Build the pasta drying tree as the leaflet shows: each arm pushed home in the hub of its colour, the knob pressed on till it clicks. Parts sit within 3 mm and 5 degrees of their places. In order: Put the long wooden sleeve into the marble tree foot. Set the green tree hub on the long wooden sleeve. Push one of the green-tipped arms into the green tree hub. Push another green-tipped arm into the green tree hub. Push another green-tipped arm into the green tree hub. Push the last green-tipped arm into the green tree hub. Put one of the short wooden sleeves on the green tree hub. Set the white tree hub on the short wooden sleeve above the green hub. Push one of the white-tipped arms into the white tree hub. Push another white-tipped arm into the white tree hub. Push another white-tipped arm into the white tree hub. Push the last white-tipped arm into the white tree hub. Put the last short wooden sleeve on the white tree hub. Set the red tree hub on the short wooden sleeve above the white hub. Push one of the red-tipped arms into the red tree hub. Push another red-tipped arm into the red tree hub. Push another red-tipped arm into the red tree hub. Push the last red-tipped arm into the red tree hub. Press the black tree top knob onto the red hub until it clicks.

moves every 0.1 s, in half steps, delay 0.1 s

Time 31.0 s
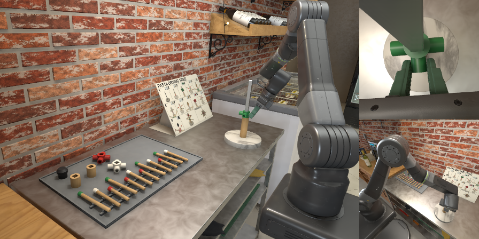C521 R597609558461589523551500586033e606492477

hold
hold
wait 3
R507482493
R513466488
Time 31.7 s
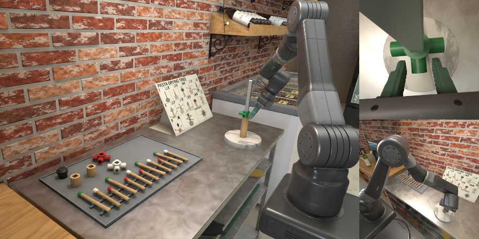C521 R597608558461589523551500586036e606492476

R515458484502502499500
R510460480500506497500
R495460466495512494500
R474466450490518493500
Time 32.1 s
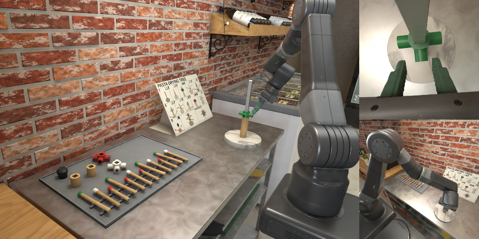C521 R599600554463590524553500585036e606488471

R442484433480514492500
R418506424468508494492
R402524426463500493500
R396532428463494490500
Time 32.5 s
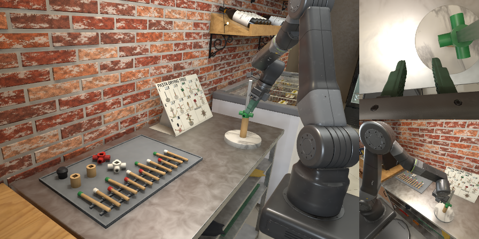C521 R586599540470595510561511579036e599483463

R393536432463492487500
R395536433467492485500
R396536435470492482500
R396534435473492480500
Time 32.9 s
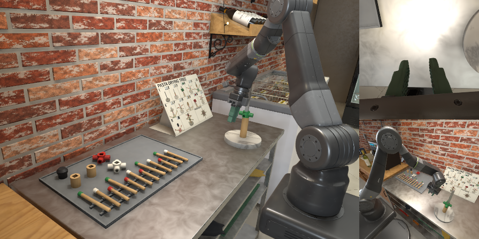C521 R560608524482597482558525577028e581488467

R397536436476490478500
R397536436480490475500
R398536438484492472500
R399536440489492471500
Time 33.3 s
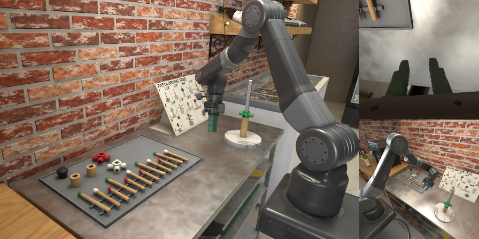C521 R541615513500595467558527577028e567494468

R400536441494492472500
R402536443497492472500
R404536446503494473500
R413536452507496475500
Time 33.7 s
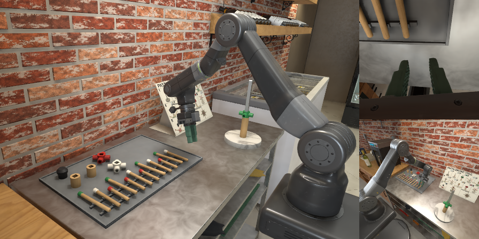C521 R519623500522591464558517579028e547505465

R429532460508496477500
R447528472507498483500
R467520482506500488500
R483512490504502492500
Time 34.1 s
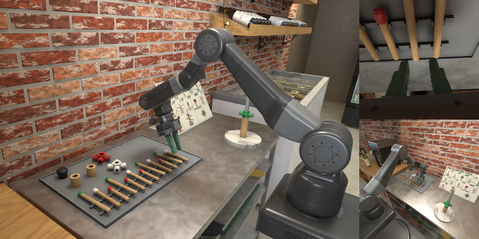C521 R505629493537588470558503581028e531516459

R494506495502502496500
hold
hold
hold
hold
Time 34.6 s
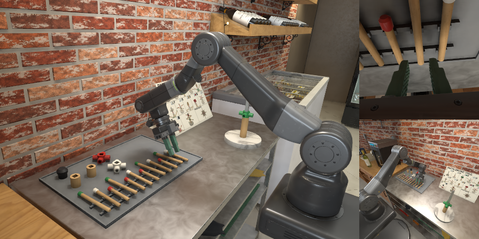C521 R503631492540587471559500581028e528519458

hold
R504500499
hold
R503498500
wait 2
R502518499
R503540500
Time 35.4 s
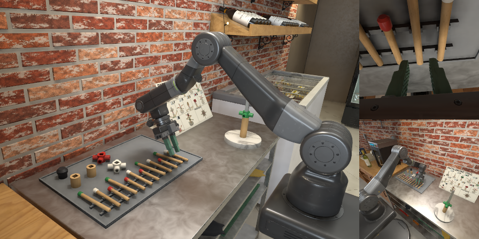C521 R503631492540587471559500581028e528519458

R503548500
R503540500
R503524498
hold
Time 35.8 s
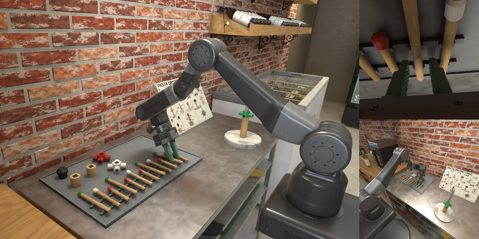C521 R504640493540587471559500581028e526525460

hold
R502498499500500500472
hold
hold
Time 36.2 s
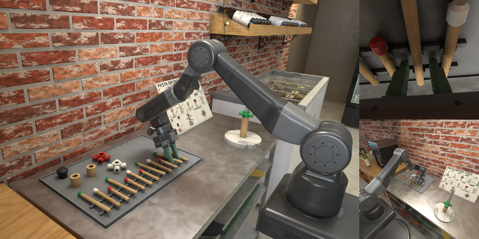C521 R504641492540587471559500581028e526525460

hold
hold
hold
R502496499
R502484499
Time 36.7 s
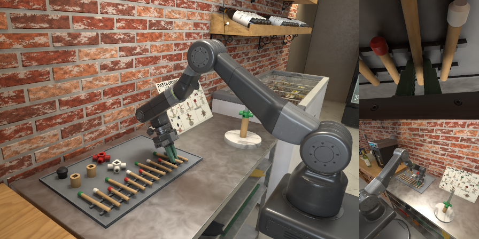C521 R504641492540587471559500581011e526525460

R502472499
R500460500
R500458500
R502466499
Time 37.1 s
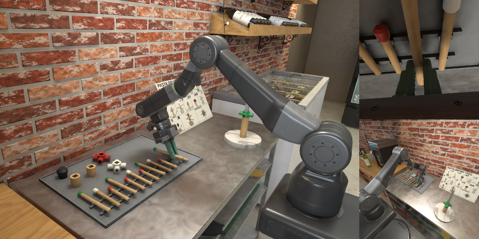C521 R504634493540587471559500581011e527522459

R502478499
R502490499
hold
hold
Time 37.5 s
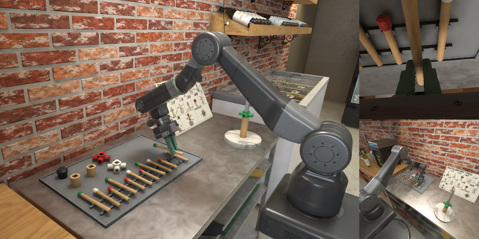C521 R504631492540587471559500581011e529519458

R513490511500508500500
R525482524500516497500
R541474547499526496500
R557470565500534493500
R572468582500540493500
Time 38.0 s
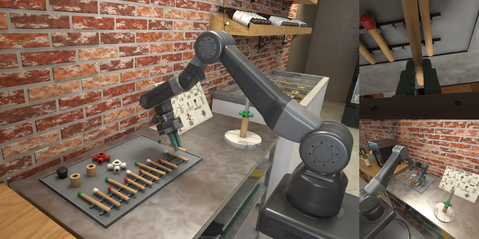C521 R508628498538586467568499574011e532518463

R576470588503542493500
R579474591504544495500
R580474593504542495500
R580474593505540496500
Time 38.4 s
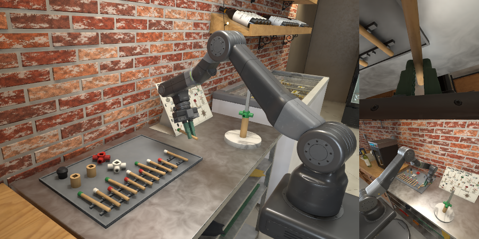C521 R524622517530585457587495549011e544518476

R580476593508540497500
R580476593509540499500
R580476593511540502500
R579476591512540503500
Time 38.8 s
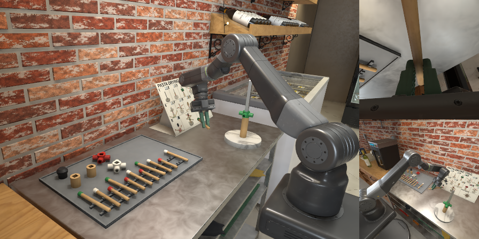C521 R543616540516587453598491517011e561521490

R580476593514538502500
R580476593515538504500
R581478592515540507500
R583478588515546511500
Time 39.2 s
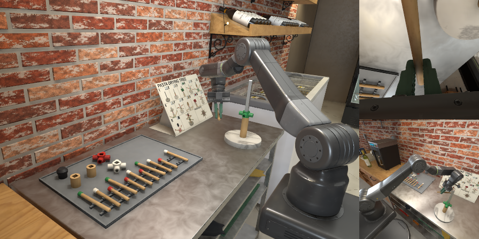C521 R558612558502591459599493490011e572524497

R587478585518550514500
R594480578515552521500
R598484567513550525500
R599494544511536529500
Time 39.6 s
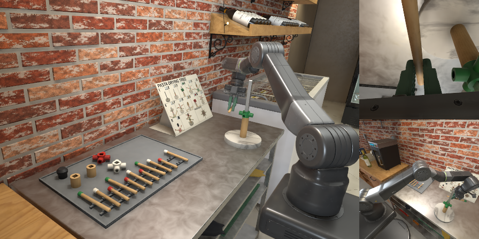C521 R579607579476593474587509451011e594528504

R593500519510518530500
R574504493507498527500
R554506476506484523500
R530504473503482515500
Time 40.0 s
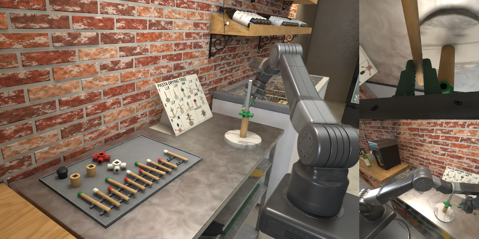C521 R596608583456588483578528444011e606527505

R516502478500486507500
hold
R501500494500498500500
hold
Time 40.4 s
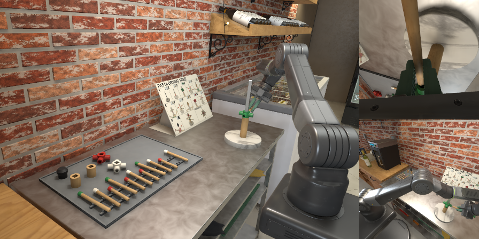C521 R600609579452585479581534452011e610527504

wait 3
R501496494
hold
R499496496
hold
